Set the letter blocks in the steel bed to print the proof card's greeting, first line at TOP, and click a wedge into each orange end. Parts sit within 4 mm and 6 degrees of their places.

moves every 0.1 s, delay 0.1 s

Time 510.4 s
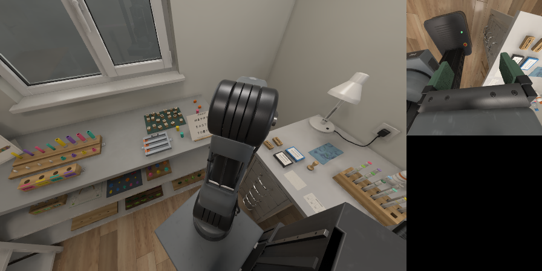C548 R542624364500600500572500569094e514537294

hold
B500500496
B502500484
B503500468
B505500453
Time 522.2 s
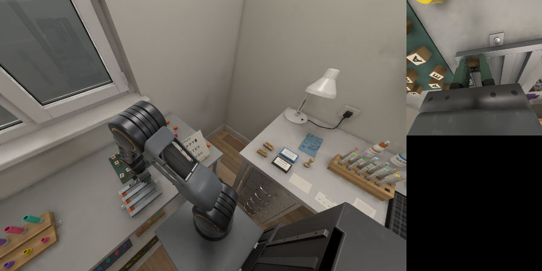C548 R420679328499600500569500428024e460557305

hold
hold
hold
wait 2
R500493500
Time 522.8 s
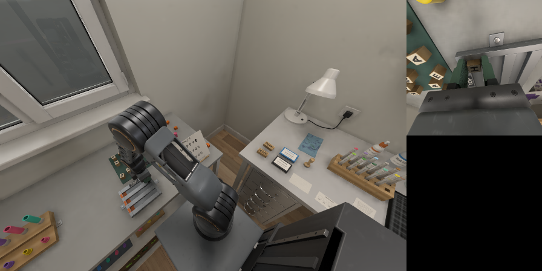C548 R420679328499600500569500428030e460557305

R500486501
R498484506500502500500
R494486514500504500500
R489489524499506500500
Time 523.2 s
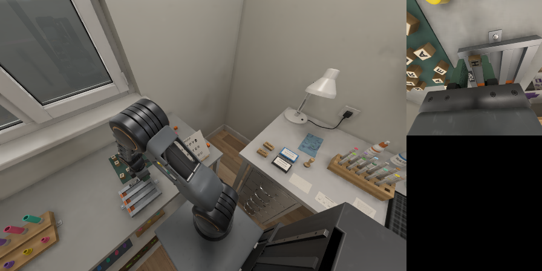C548 R419674329499600500568501427030e462555305

R485493532500507500500
R481497540500509499500
R479500546500511500500
R478502548500512500500
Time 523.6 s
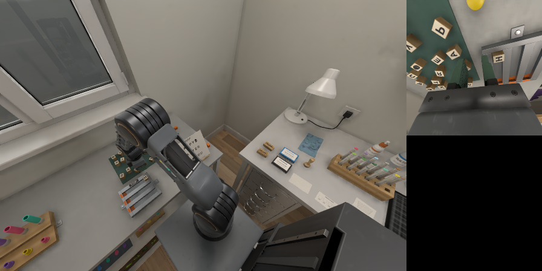C548 R413671343500600499560500420030e461559310

R478502547500512500500
R478504547501511500500
R479506547501511500500
R481507540501510500500
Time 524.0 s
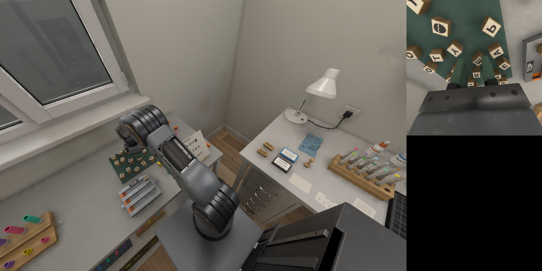C548 R403672364500600499544499410030e456572321

R485507532501508501500
R489506522500505501500
R493504513500503500500
R497502506
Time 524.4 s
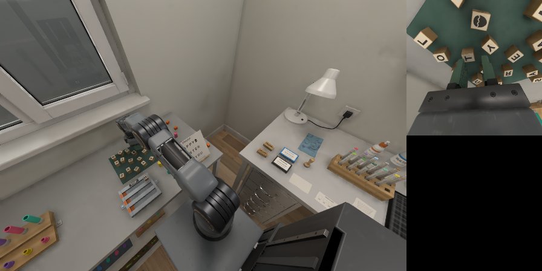C548 R396675378500600499533500406030e453587328

hold
hold
hold
R500504500
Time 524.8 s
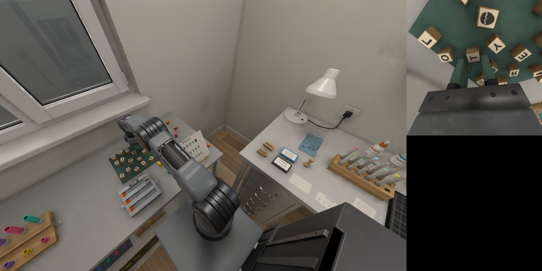C548 R395675380500600500532500405030e453589329

R500509499
R500511499501500500500
R500510500501500500489
R500506500
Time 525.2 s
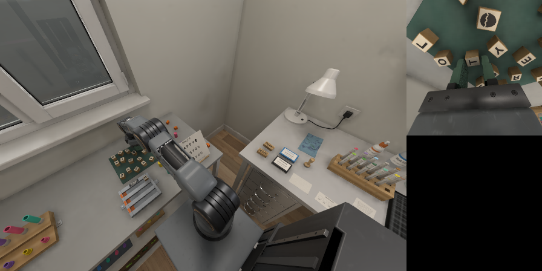C548 R395679380500600501532501405030e452591329

R500503500
hold
hold
hold
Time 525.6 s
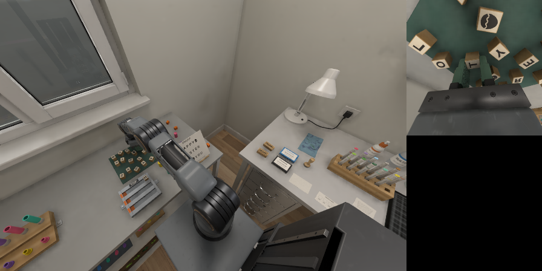C548 R395680380500600501532501405023e452592329

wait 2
R500493500
R500485500
R500479500
R501478499
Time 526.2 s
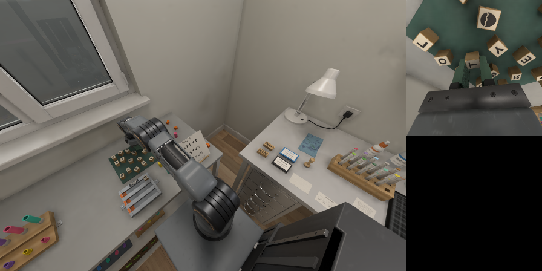C548 R395677380500600501532501405023e452590328

R504481493499498500500
R508486485499497499500
R513491474499495499500
R519495463499494499500
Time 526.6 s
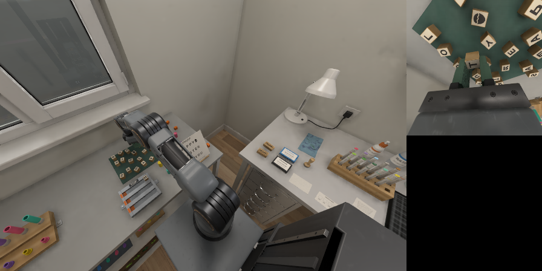C548 R397669376500600500534500406023e454581326

R524497454498492498500
R526499449497491498500
R527500446497491498500
R528500446497490498500
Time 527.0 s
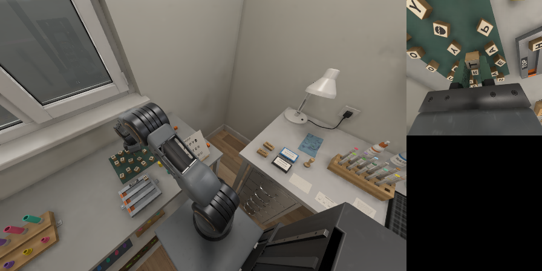C548 R407668357502600498545497411023e459565317

R528501446497490498500
R528502446497491498500
R528503446497491499500
R527505448497491499500
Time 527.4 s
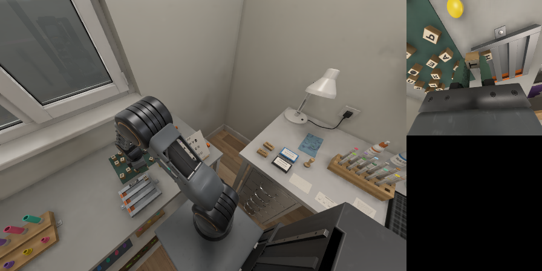C548 R420668333505600495557493418023e464554306

R524507455497492499500
R519507463498493499500
R512505475498495499500
R507504485
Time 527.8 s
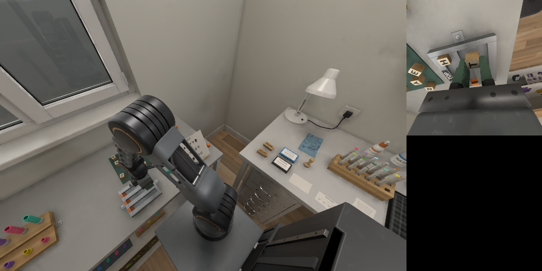C548 R431670313507599493567490426023e468549297

R503502494
R501500498
R500500500500499500500
hold
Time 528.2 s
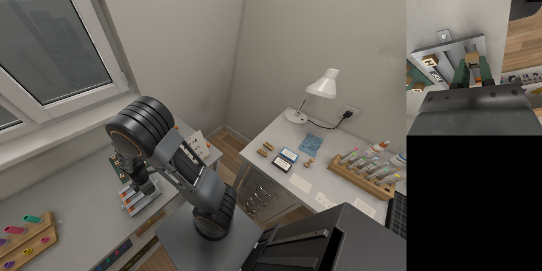C548 R433671309508599491568488428023e468548296

hold
R500505501
R500510501499501500500
R500510500
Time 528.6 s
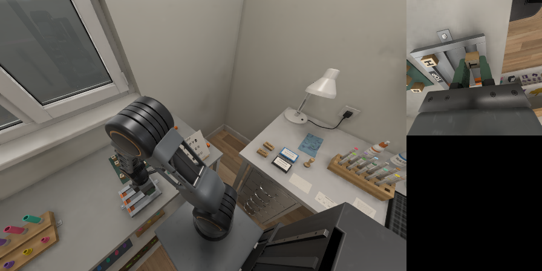C548 R432672309508599492569488429023e467549296

R500508500500500500500
R499505500
R499503501
R499502501
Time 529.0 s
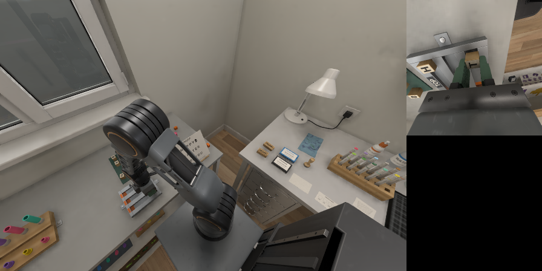C548 R432676309508599491568488428023e464551298

R499502501502500501500
R500504501504500503500
R501505501505500505500
R501505501505500505500
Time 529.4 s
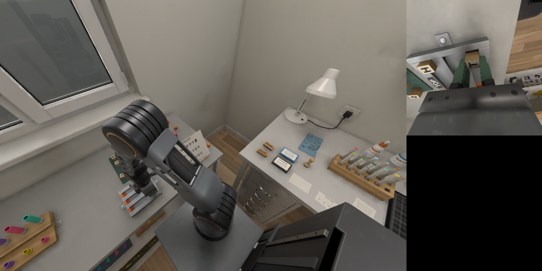C548 R432677309506600494569491428023e464551298

R501504501504500504500
R501502500503500503500
hold
hold
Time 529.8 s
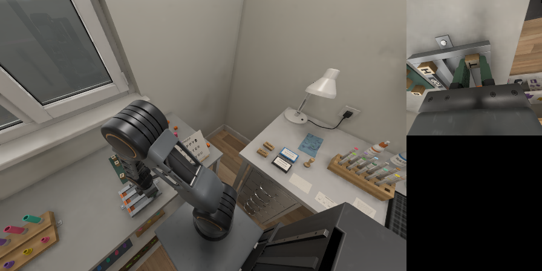C548 R433679309500600500569500428023e464551297

hold
R500500500500500500510
R500500500500500500507
hold
hold
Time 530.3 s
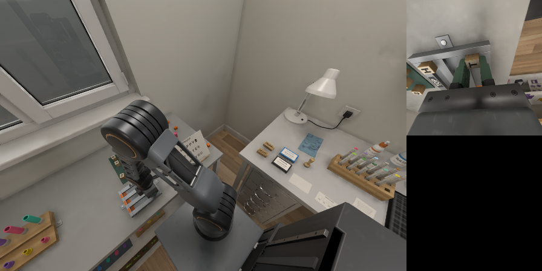C548 R433679309500600500569500428026e464551297

hold
hold
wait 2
R500493500
R500486500
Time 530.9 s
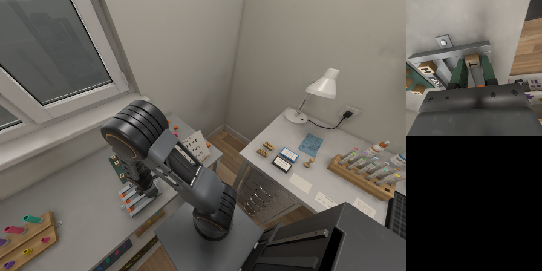C548 R433679309500600500569500428030e464551297

R501484500
R500486501500499500500
R497489506499494500500
R494493513499488500500
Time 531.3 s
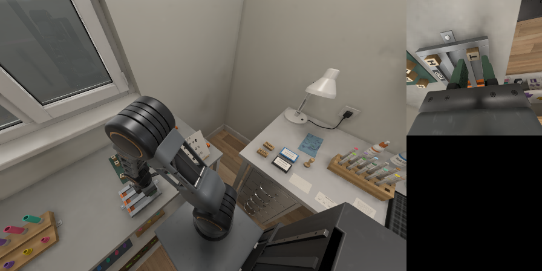C548 R433673310499600500569501428030e469547295

R489497524500479500500
R486499533501470500500
R482500541501463501500
R480500546500458501500
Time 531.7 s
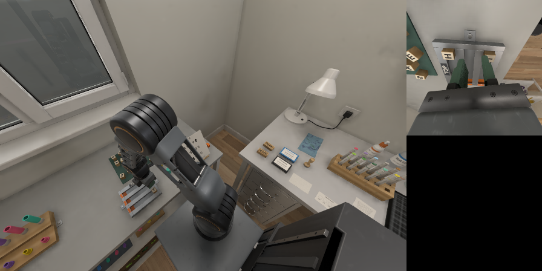C548 R428671319499600500588500453030e469549299

R479500548500457501500
R479500548501456501500
R479500548502455501500
R479500547501456501500
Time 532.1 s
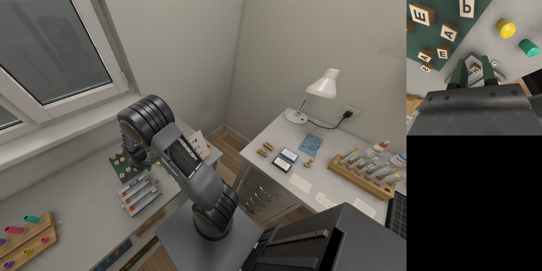C548 R419671340498600499599502517030e464556309

R479500547501456502500
R478500548502456502500
R479500548502456501500
R479502547502456501500
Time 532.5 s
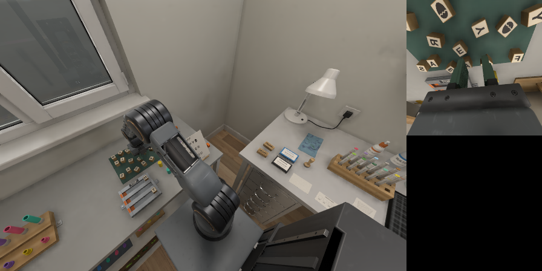C548 R409671362497600499566503575030e460566320

R479504547502456502500
R479506547502457502500
R481507541502462502500
R484508533502469501500
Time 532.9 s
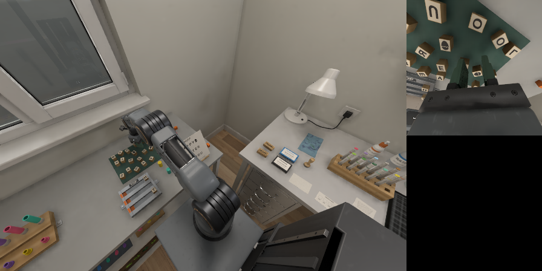C548 R400672383496600498505502600030e456585330

R489506522502479501500
R494504513501488501500
R497501506501494501500
hold
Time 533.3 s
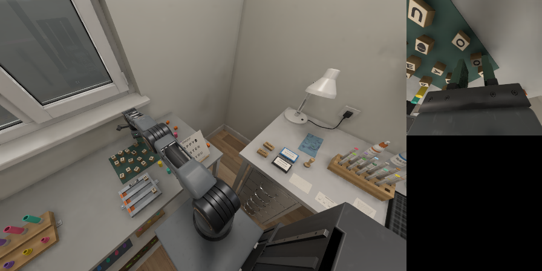C548 R395675393495600498471500596030e454603335

hold
hold
R499504500
R499509500499501500500
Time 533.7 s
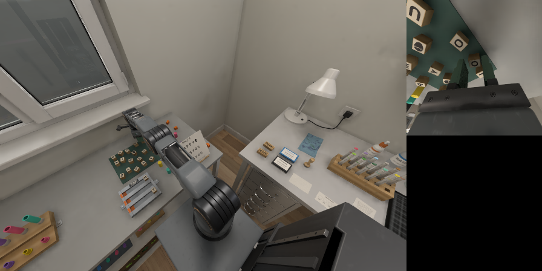C548 R395675394495600499469499595030e454604335

R500511499
R500510500500500500489
R500506500
R500503500
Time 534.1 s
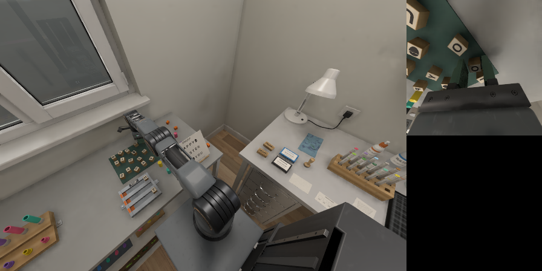C548 R395680394495600498470500595030e454608335

R500501500
hold
hold
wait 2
R500493500
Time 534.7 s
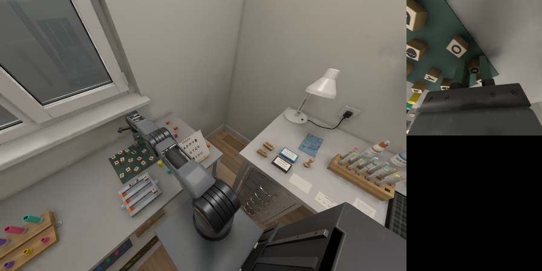C548 R395680394495600498470500595023e454609335

R500485500
R500479500
R500478499500501500500
R502480493500506499500
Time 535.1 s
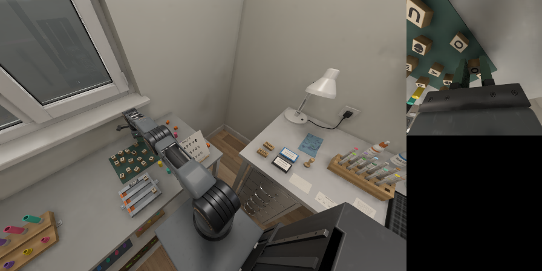C548 R395675394495600498470500595023e454605335

R505485486499512498500
R509491476499521498500
R514495466499530498500
R517497457498537497500
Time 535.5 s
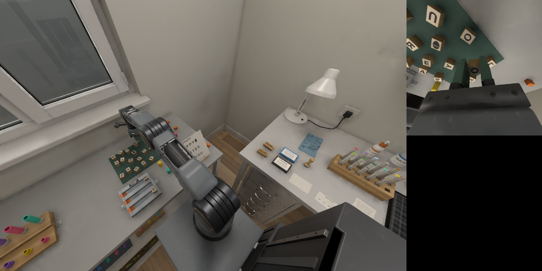C548 R397668387497600498489501599023e455590331

R519499451498541496500
R519501450498543496500
R519500449499544496500
R520500449499544495500
